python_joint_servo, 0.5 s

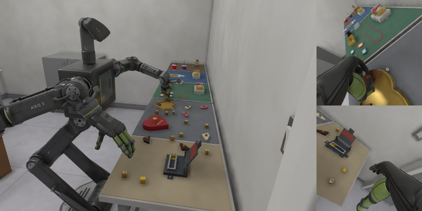R joints 98 116 -74 135 91 -74 20, 288 -422 203, 0 -1 -100, 100 -1 0, 96, tips 15 -12 123, 21 106 124, 4 106 125, -13 107 122, -28 104 102. L joints 47 84 -59 113 49 -97 116, 366 515 40, 0 0 -100, -5 -100 0, 2, tips 18 -34 106, 18 -58 108, 7 -45 62, -10 -43 55, -22 -42 50. Torso joints 352. Base. Camera 513 -1000 611, -13 92 -38, 99 15 3
right.servo_j([1.706, 2.026, -1.285, 2.347, 1.592, -1.294, 0.356])
right.gripper.move(0.096)
right.move_thumb(0.015, -0.012, 0.123)
right.move_index(0.021, 0.106, 0.124)
right.move_middle(0.004, 0.106, 0.125)
right.move_ring(-0.013, 0.107, 0.122)
right.move_little(-0.028, 0.104, 0.102)
left.servo_j([0.818, 1.474, -1.024, 1.980, 0.851, -1.696, 2.027])
left.gripper.move(0.002)
left.move_thumb(0.018, -0.034, 0.106)
left.move_index(0.018, -0.058, 0.108)
left.move_middle(0.007, -0.045, 0.062)
left.move_ring(-0.010, -0.043, 0.055)
left.move_little(-0.022, -0.042, 0.050)
torso.move(0.352)
base.move(0.000, 0.000, 0.000)

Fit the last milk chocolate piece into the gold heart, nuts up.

left.servo_j([0.817, 1.467, -1.025, 1.976, 0.847, -1.696, 2.028])
left.gripper.move(0.000)
left.move_thumb(0.018, -0.038, 0.104)
left.move_index(0.020, -0.051, 0.105)
left.move_ring(-0.010, -0.044, 0.055)
